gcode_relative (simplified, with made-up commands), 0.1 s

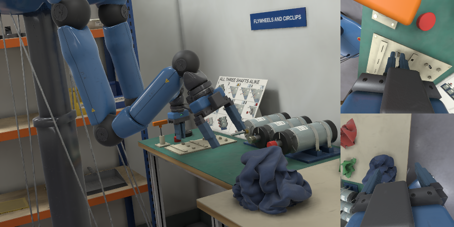R 506 -306 260, 43 -9 -90, -65 -72 -24, 94. L 222 589 48, 0 0 -100, 67 74 1, 14. Camera 595 -1547 562, -19 97 -18, 98 17 -11

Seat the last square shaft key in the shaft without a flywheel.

T2 G91 G1 X0.3 Y-0.7 Z-6.3 A-0.6 B-0.1 C0.4 S14.0
